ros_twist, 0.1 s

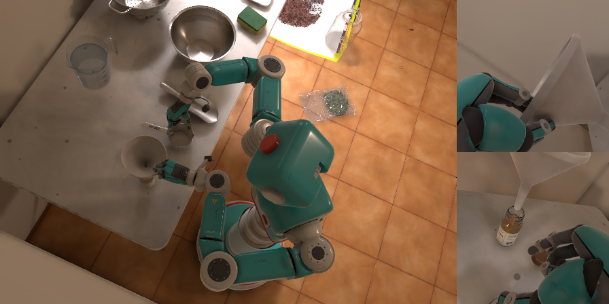R 214 -292 167, -5 46 -88, 100 5 -3, 26, tips 10 6 82, 10 55 83, 4 28 49, -7 27 44, -14 25 39. L 309 -186 221, 55 -38 -75, -56 49 -66, 0, tips 11 -24 82, 17 -32 83, 4 -35 82, -7 -28 37, -14 -28 33. Camera 392 133 1235, -25 -28 -93, -92 36 14

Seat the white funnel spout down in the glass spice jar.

right_twist: {linear: {x: 0.000, y: 0.000, z: 0.000}, angular: {x: 0.00, y: 0.00, z: 0.00}}
right_gripper: {position: 0.026}
right_thumb: {thumb_x: 0.000, thumb_y: 0.000, thumb_z: 0.000}
right_index: {index_x: 0.000, index_y: 0.000, index_z: 0.000}
right_middle: {middle_x: 0.000, middle_y: 0.000, middle_z: 0.000}
right_ring: {ring_x: 0.000, ring_y: 0.000, ring_z: 0.000}
right_little: {little_x: 0.000, little_y: 0.000, little_z: 0.000}
left_twist: {linear: {x: -0.001, y: 0.002, z: -0.026}, angular: {x: 0.00, y: 0.00, z: 0.00}}
left_gripper: {position: 0.000}
left_thumb: {thumb_x: 0.000, thumb_y: 0.000, thumb_z: 0.000}
left_index: {index_x: 0.000, index_y: 0.000, index_z: 0.000}
left_middle: {middle_x: 0.000, middle_y: 0.000, middle_z: 0.000}
left_ring: {ring_x: 0.000, ring_y: 0.000, ring_z: 0.000}
left_little: {little_x: 0.000, little_y: 0.000, little_z: 0.000}
